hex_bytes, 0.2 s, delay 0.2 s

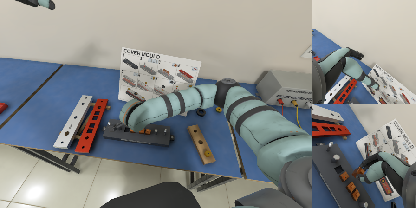R -75 478 302, 0 100 2, -18 -2 98, 18, tips 12 23 104, 20 54 105, 5 53 105. L -206 69 288, 61 52 60, 73 -7 -68, 81, tips 13 10 103, 18 -89 104, 3 -89 105. Base. Head -16 45. Camera 579, 2 78 63, 100 -3 0

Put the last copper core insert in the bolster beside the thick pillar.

8DD7D48F18107EC962F648008008008008008008008008007FE7FE7FD800800800000800800800800800800800800800800800800800800
